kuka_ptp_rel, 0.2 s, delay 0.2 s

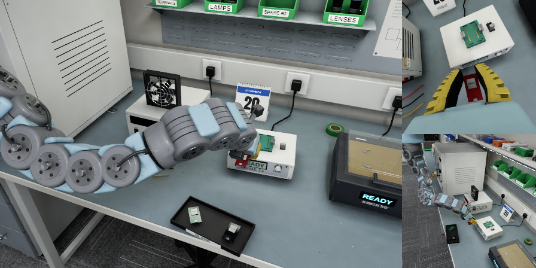R joints -45 12 24 19 -107 31 -47, 627 387 122, 0 62 -79, 100 -1 -1, 28. Torso joints 277. Base. Camera 767 -290 672, -31 75 -58, 93 37 0

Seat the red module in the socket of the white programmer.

PTP_REL {A1 -3.68, A2 2.54, A3 -1.72, A4 -3.17, A5 -5.99, A6 -0.50, A7 -6.08}
GRIP(22.6)
